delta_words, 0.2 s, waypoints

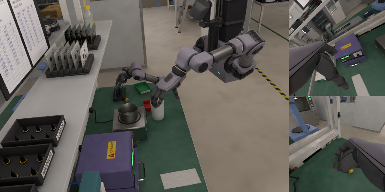R -279 885 1597, -53 79 -30, -42 7 91, 2, tips 14 35 123, 21 58 126, 5 44 74, -11 40 66, -27 37 59. L 45 601 914, 0 100 0, 96 0 29, 96, tips 15 12 123, 26 -105 124, 5 -106 125, -16 -106 122, -40 -102 103. Base. Camera 1083, -5 53 85, 100 9 0

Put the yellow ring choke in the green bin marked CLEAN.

R right 10 down 10 away 10 cw 9 tipright 1 open 3t501498501i500501500m500500500r500500500l500500500 L right 0t500500500 B500501500
